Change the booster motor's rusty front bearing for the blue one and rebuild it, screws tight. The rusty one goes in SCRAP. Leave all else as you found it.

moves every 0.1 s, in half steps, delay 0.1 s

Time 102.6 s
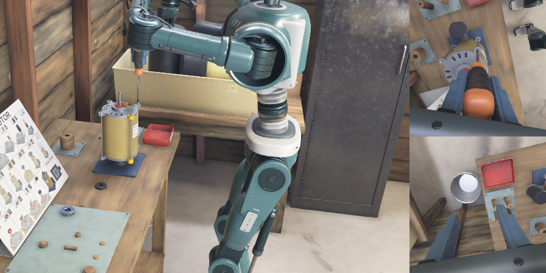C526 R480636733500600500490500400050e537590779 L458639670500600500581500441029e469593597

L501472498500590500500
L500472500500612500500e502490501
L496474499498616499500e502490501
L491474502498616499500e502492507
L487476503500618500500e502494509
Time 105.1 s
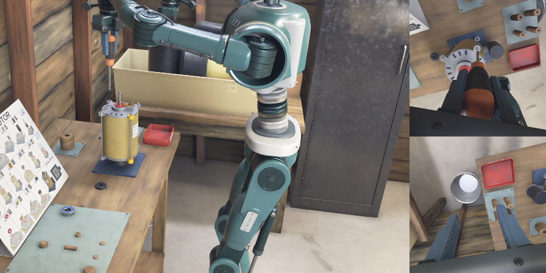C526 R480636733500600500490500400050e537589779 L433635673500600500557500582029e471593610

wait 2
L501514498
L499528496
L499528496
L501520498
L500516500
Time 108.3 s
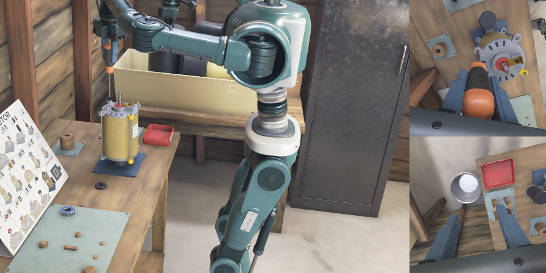C526 R480636733500600500490500400050e537589779 L433641673500600500585500448029e470598609

L501504498500428500500
L499504498500472500500
hold
hold
L500494500
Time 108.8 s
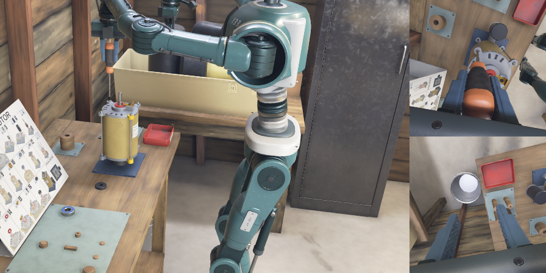C526 R480636733500600500490500400050e537589779 L433641672500600500600500500029e470599609

L500486500498508499500e503484503
L500484500500548500500e502482501
L500490500499592502500
L500498500499616502500
L500500500498620499500
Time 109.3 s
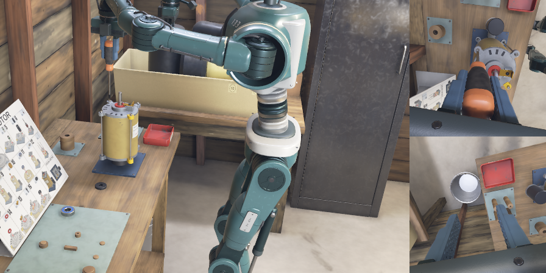C526 R480636733500600500490500400050e537589779 L433639672499600500595500467029e471596609

L500500500498618499500
L500500500500618500500e501494496
L500500500500620500500
L501498498500620500500
L500498500498618499500
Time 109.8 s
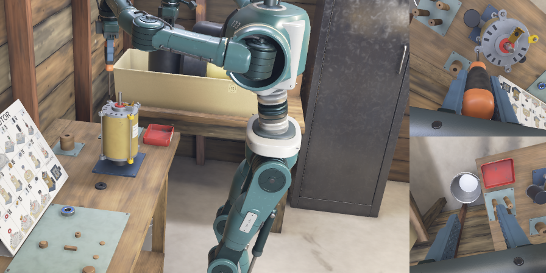C526 R480636733500600500490500400050e537590779 L433639672500600500515500401029e471596609

L500500500498620501500e499496502
L500500500499620502500
L500500500500618500500
L500500500500618500500
L500500500500620500500e499496502
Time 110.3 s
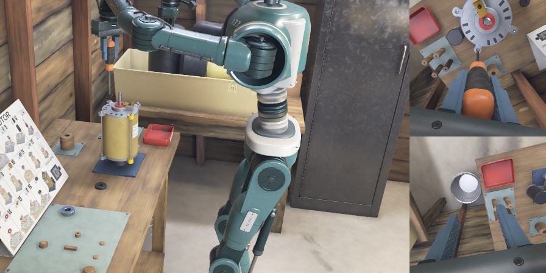C526 R480636733500600500490500400050e537589779 L433639672500600500420500440029e470597608

L500500500498620501500
L498500499498620501500
L500500500500620500500
L500502500500620500500e501496498
L500502500499620502500
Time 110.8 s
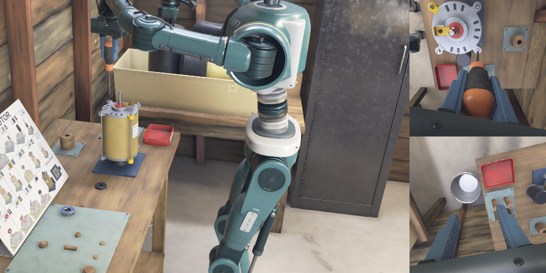C526 R480636733500600500490500400050e537589779 L433639672500600500410500543029e471597609

L502500501499618502500
L502502501500620500500
L500504500498612499500e502498499
L500508500500570500500
L500512500500520500500
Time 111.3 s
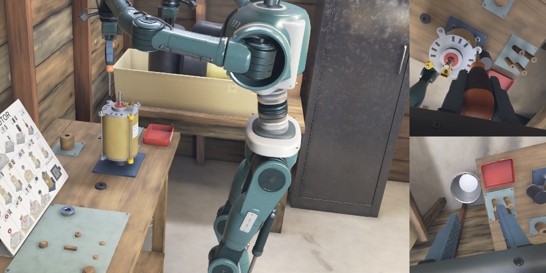C526 R480636733500600500490500400050e537590779 L433640672500600500494500600029e471596609

L500510500500458500500
L500506500500408500500
L498504499501384498500
L498504499501380498500e501502498
L500504500501378498500
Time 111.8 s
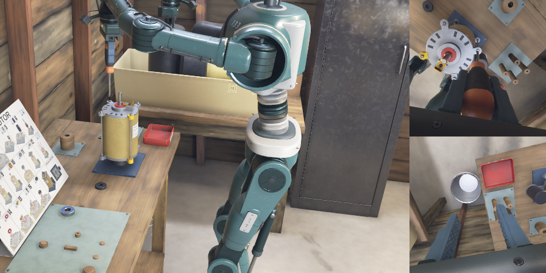C526 R480636733500600500490500400050e537590779 L433641672500600500455500589029e470598609

L500504500500378500500
L500504500500378500500e501502496
L500504500500378500500
L500504500502380501500
L498504499502380499500
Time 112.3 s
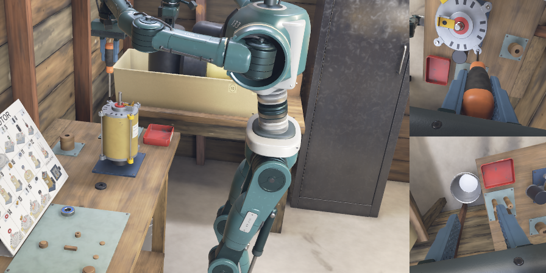C526 R480636733500600500490500400050e537590779 L433641672500600500400500500029e470597608

L498504499502380499500e499500498
L498504499501378498500
L500504500500380500500
L500504500500380500500
L500504500500380500500e501500498
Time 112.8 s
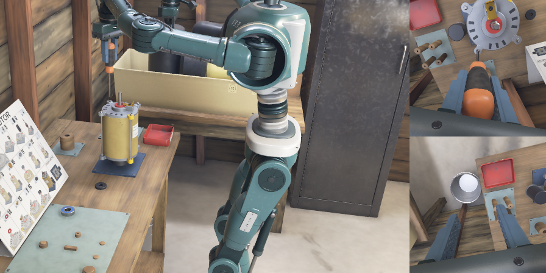C526 R480636733500600500490500400050e537590779 L433641672500600500453500412029e470598608

L498504499502378501500
L498504499502380501500
L498504499501380498500e502502499
L498504499500380500500
L500504500500378500500
